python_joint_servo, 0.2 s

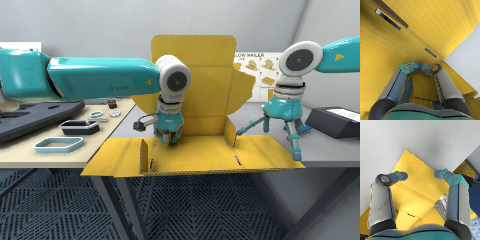R joints 60 53 -65 94 -107 87 59, 474 -281 862, -1 -8 -100, -99 12 0, 124, tips 0 -41 122, 45 0 123, 0 97 107, -98 0 106. L joints 64 15 -66 76 -129 91 156, 491 43 836, 19 11 -97, 4 99 13, 2, tips 0 7 124, 6 0 122, 0 -8 123, -7 0 120. Torso joints 468. Base. Head 0 29. Camera 165 1 1089, 88 0 -48, 0 -100 0
right.servo_j([1.040, 0.921, -1.142, 1.638, -1.859, 1.514, 1.026])
right.gripper.move(0.124)
right.move_thumb(0.000, -0.041, 0.122)
right.move_index(0.045, 0.000, 0.123)
right.move_middle(0.000, 0.097, 0.107)
right.move_ring(-0.098, 0.000, 0.106)
left.servo_j([1.125, 0.259, -1.156, 1.326, -2.257, 1.593, 2.726])
left.gripper.move(0.002)
left.move_thumb(0.000, 0.007, 0.124)
left.move_index(0.006, 0.000, 0.122)
left.move_middle(0.000, -0.008, 0.123)
left.move_ring(-0.007, 0.000, 0.120)
torso.move(0.468)
base.move(0.000, 0.000, 0.000)
head.move(0.001, 0.500)

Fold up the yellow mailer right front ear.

right.servo_j([1.042, 0.926, -1.139, 1.642, -1.853, 1.519, 1.025])
right.move_thumb(0.000, -0.040, 0.122)
right.move_middle(0.000, 0.098, 0.107)
right.move_ring(-0.099, 0.000, 0.106)
left.servo_j([1.111, 0.248, -1.163, 1.292, -2.247, 1.559, 2.691])
left.gripper.move(0.000)
left.move_thumb(0.000, -0.020, 0.104)
left.move_index(-0.025, 0.000, 0.094)
left.move_middle(0.000, 0.026, 0.093)
left.move_ring(0.022, 0.000, 0.096)
head.move(-0.001, 0.500)
